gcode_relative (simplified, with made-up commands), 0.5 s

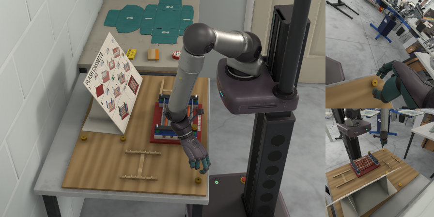R 261 236 84, 0 -1 -100, -58 81 -1, 37, tips 15 21 124, 24 73 125, 7 73 125, -10 41 66, -21 39 59. Base. Camera 482 1424 1345, -6 -77 -63, -100 9 -1

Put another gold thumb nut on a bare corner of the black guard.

G91 G1 X0.8 Y8.6 Z-6.2
